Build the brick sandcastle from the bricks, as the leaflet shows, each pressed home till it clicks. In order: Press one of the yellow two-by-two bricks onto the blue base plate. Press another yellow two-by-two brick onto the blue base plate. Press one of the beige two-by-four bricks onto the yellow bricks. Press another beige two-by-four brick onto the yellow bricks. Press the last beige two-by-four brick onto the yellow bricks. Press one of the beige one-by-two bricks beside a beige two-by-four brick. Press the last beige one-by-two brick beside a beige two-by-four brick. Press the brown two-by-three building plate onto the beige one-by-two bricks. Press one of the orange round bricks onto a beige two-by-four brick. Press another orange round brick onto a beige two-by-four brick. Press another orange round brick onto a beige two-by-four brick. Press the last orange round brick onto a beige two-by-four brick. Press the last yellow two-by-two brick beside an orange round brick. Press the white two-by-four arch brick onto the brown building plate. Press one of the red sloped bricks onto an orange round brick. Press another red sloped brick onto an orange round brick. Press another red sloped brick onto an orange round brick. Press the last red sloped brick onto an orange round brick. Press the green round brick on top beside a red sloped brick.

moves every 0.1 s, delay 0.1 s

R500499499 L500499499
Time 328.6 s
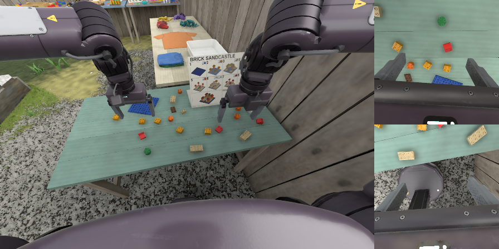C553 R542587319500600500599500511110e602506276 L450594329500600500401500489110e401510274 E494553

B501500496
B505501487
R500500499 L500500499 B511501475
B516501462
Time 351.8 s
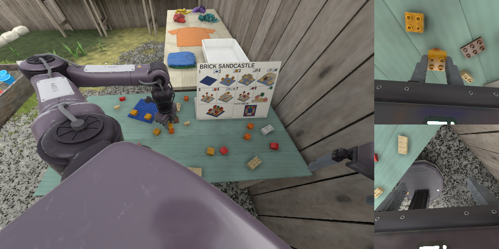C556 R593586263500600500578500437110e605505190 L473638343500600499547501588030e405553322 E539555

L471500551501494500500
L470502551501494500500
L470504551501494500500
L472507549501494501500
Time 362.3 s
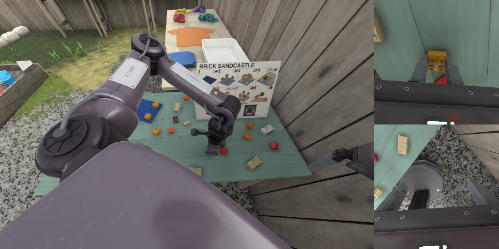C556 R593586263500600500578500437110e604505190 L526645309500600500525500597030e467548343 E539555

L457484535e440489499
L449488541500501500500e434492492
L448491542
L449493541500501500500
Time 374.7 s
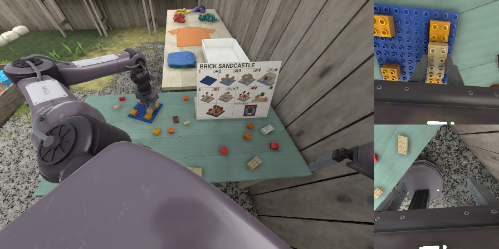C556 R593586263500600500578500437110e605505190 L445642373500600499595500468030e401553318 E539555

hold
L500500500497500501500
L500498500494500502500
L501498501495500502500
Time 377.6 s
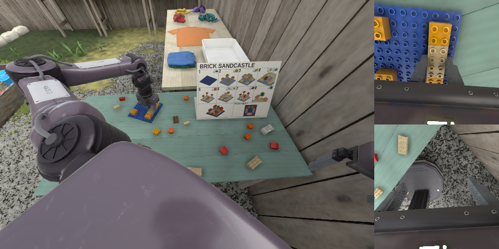C556 R593586263500600500578500437110e605505190 L445646374500600501595500468030e402553318 E539555

L500500498499500500515
hold
hold
hold
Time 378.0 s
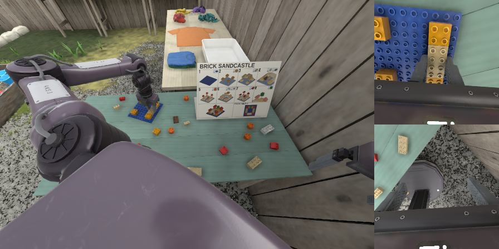C556 R593586263500600500578500437110e605505190 L445647374500600501595500468037e402553319 E539555

L500497499
L500486499
L502476497
L509479486500505500500
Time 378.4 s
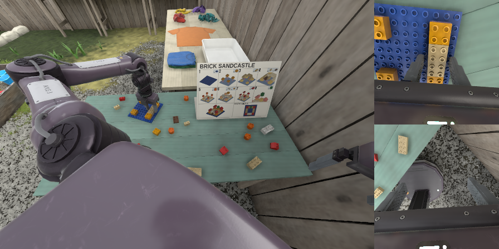C556 R593586263500600500578500437110e605505189 L445644374500600501595500468045e402553318 E539555

L517488473500511500500
L528494458500517500500
L536496446499522501500
L539497442500524500500
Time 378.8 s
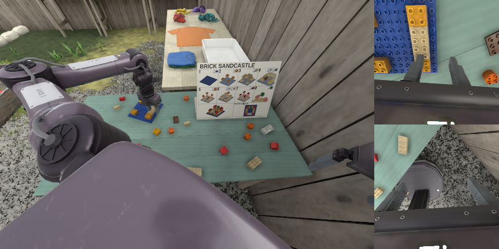C556 R593586263500600500578500437110e605505189 L453638363500600501589500453045e399553315 E539555

L539498441500524500500
L539499441499524500500
L540500442499524500500
Re500499501 L540501441500524500500e534488533
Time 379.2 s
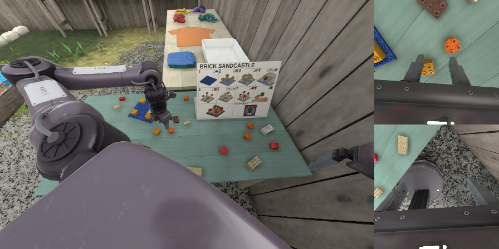C556 R593586263500600500578500437110e605505190 L470638338500600501566501425045e402552319 E539555

L540501441500524500500e547485539
L539501443500524500500e564486541
L538503443499523500500e574496538
L532502452499519500500e567516527
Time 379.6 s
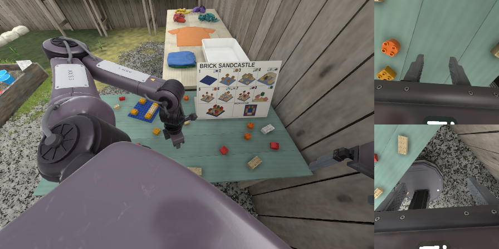C556 R593585263500600500578500437110e604504190 L487637312500600501534501406045e423546335 E539555

L526502461499515499500e554525515
L521503466499513499500
L521503468499513500500e555505506
L521505469500513500500e560495501
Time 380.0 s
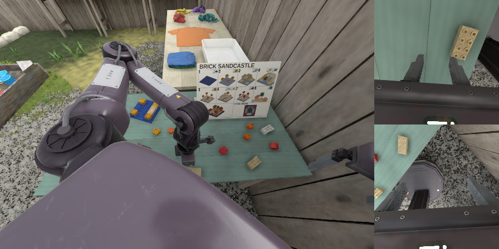C556 R593586263500600500578500437110e604505190 L499640294500600500509500400045e450554344 E539555

L517505475500510500500e550490497
L508503487500505499500e523493498
hold
hold
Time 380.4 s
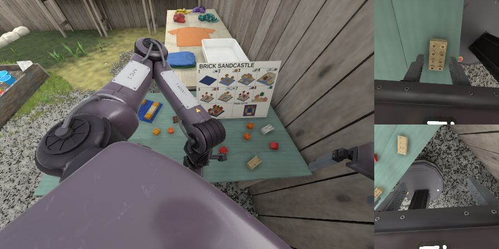C556 R593586263500600500578500437110e603505190 L506641284500600500495500400045e470551343 E539555

L499500500500500500500
hold
hold
hold
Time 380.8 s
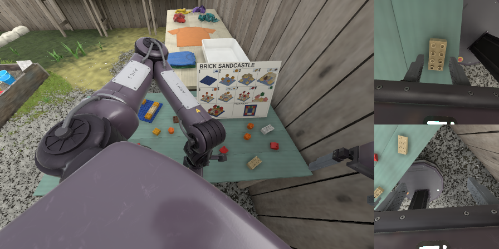C556 R593586263500600500578500437110e604505190 L507641284500600500494500400045e470551343 E539555

hold
L498500500
L498500501
hold
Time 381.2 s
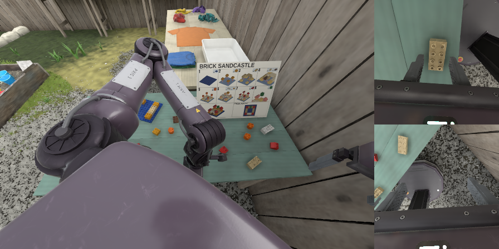C556 R593586263500600500578500437110e604505190 L506642284500600500494500400045e470551343 E539555

hold
L499507499e503498500
L499514498e507498499
L499514499e505500499
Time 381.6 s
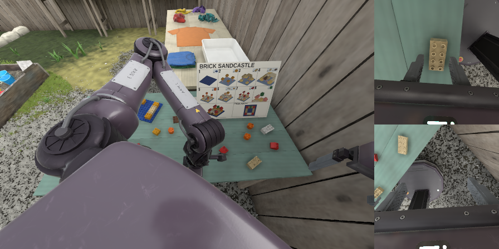C556 R593586263500600500578500437110e604505190 L506643285500600500494500400045e470551343 E539555

L499511499
L499506499
hold
L499500500
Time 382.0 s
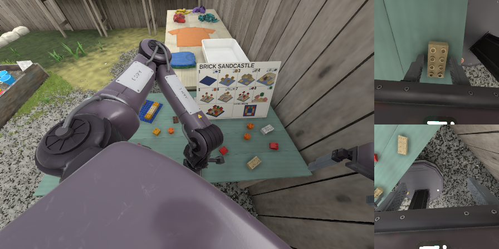C556 R593586263500600500578500437110e604505190 L506648284500600500494500400045e472552343 E539555

hold
L499500499500500500460
L499499499500500500460
L499499500500500500460
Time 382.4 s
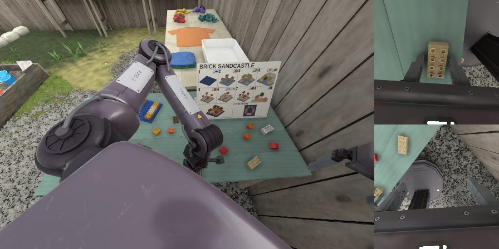C556 R593586263500600500578500437110e604505190 L506648284500600500494500400045e472552343 E539555

hold
L500500499500500500469
hold
L499499499
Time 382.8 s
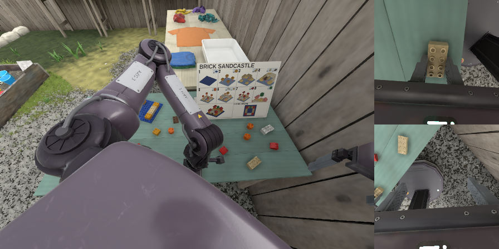C556 R593586263500600500578500437110e604505190 L506648284500600500494500400030e472552343 E539555

L499495500
L498490502500499500500
L491488510500496500500
L483489518500493500500
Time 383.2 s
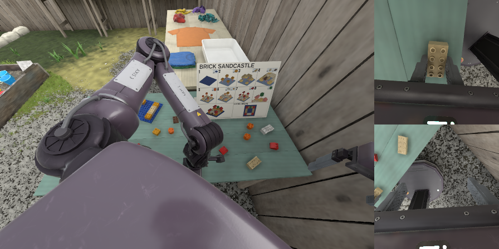C556 R593586263500600500578500437110e604505190 L505646285500600500496500400030e471551343 E539555

L480492521500492500500e457488502
L482495519500492500500e457501500
L485496517500493500500e448530497
L484497518500493500500e445541490
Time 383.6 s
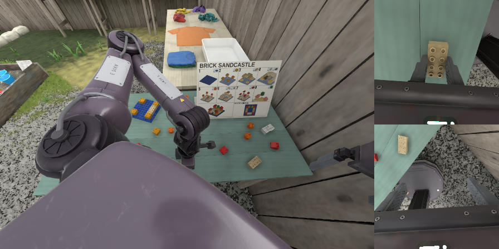C556 R593585263500600500578500437110e604505190 L498642294500600500508500400030e453548344 E539555

L481499520501492500500e450528486
L475497529501489500500e443507480
L465494539500485500500e431491468
L458493546500482500500
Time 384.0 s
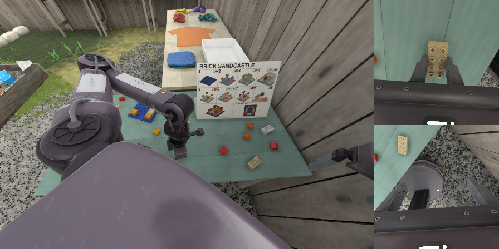C556 R593586263500600500578500437110e604505190 L488641305500600500523500403030e428559337 E539555

L457494548501481500500
L457495548500481500500
L458496549500481500500
L458496549501482500500
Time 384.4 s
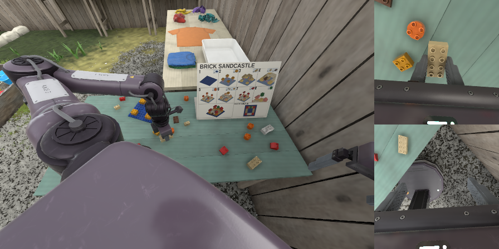C556 R593586263500600500578500437110e605505190 L469639327500600499549499413030e402552318 E539555

L459497548501482501500
L458497548500481501500
L458498548500481500500
L459498548501481500500e499502499
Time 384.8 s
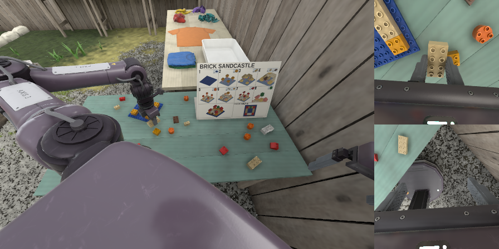C556 R593586263500600500578500437110e605505190 L451638349500600499572499431030e394548308 E539555

L458499548501481500500e502505504
L459499547501482500500
L459500547501482501500
L465503540500484501500
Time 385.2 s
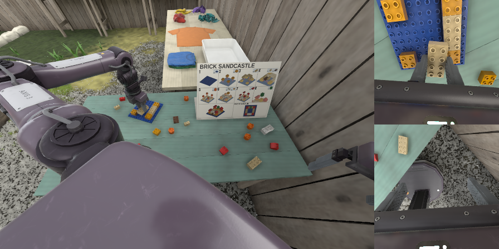C556 R593586263500600500578500437110e605505190 L432638370501600500589499454030e395549309 E539555

L474506529500488501500
L486504517501493501500
L495501505
hold
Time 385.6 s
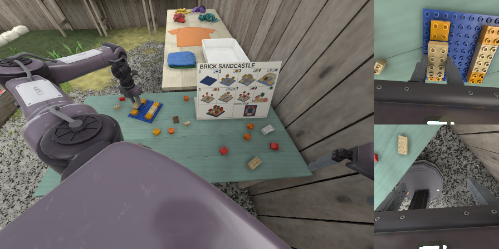C556 R593586263500600500578500437110e605505189 L422640381500600500595500468030e399550315 E539555

hold
hold
hold
L501499499
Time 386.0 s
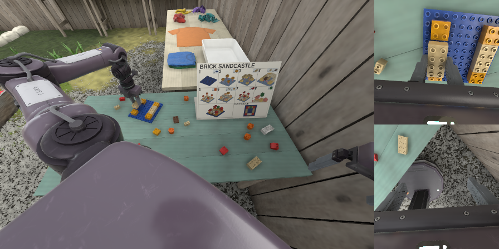C556 R593586263500600500578500437110e605505190 L422640381500600500595500468030e399550315 E539555

L502499499
L502498498
hold
hold
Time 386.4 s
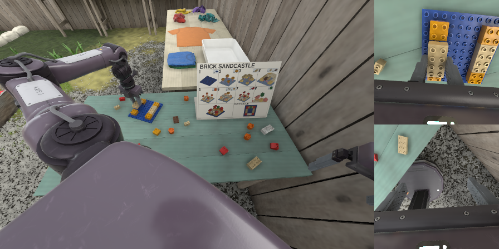C556 R593586263500600500578500437110e605505189 L423640381500600500595500468030e399550315 E539555

hold
L500505499
L500509499
L499506499
hold
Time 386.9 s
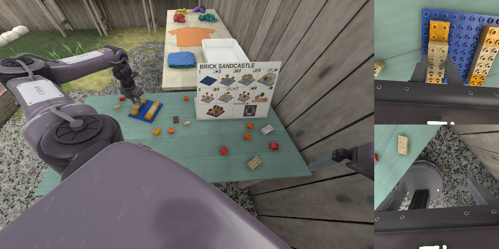C556 R593586263500600500578500437110e605505190 L423642381500600500595500468030e399551315 E539555

L500499498
hold
L500500499
L500504499
